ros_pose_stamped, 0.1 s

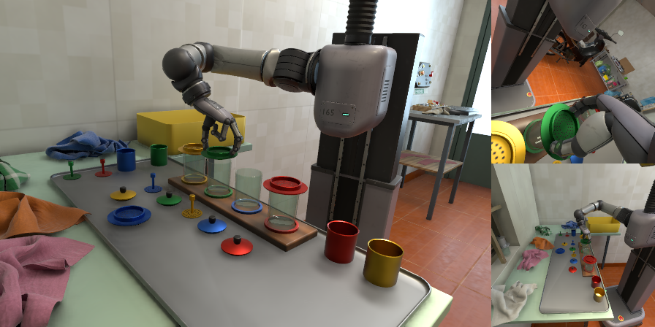R 350 -180 132, 0 0 -100, -33 95 0, 53, tips 13 6 105, 19 71 105, 5 71 105, -8 36 47. Base. Camera 910 288 327, -78 -55 -30, -59 81 6
pose: {position: {x: 0.3496, y: -0.1804, z: 0.1317}, orientation: {x: -0.165, y: 0.986, z: -0.001, w: 0.001}}
gripper: {position: 0.0531}
thumb: {thumb_x: 0.0134, thumb_y: 0.0055, thumb_z: 0.1048}
index: {index_x: 0.0191, index_y: 0.0711, index_z: 0.1052}
middle: {middle_x: 0.0054, middle_y: 0.0714, middle_z: 0.1051}
ring: {ring_x: -0.0082, ring_y: 0.0359, ring_z: 0.0466}
base: {forward: 0.0000, left: 0.0000, turn_left: 0.000}

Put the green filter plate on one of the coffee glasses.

pose: {position: {x: 0.3496, y: -0.1792, z: 0.1262}, orientation: {x: -0.165, y: 0.986, z: -0.001, w: 0.001}}
gripper: {position: 0.0382}
thumb: {thumb_x: 0.0135, thumb_y: 0.0209, thumb_z: 0.1037}
index: {index_x: 0.0192, index_y: 0.0638, index_z: 0.1054}
middle: {middle_x: 0.0054, middle_y: 0.0632, middle_z: 0.1040}
ring: {ring_x: -0.0082, ring_y: 0.0354, ring_z: 0.0469}
base: {forward: -0.0001, left: 0.0001, turn_left: 0.000}
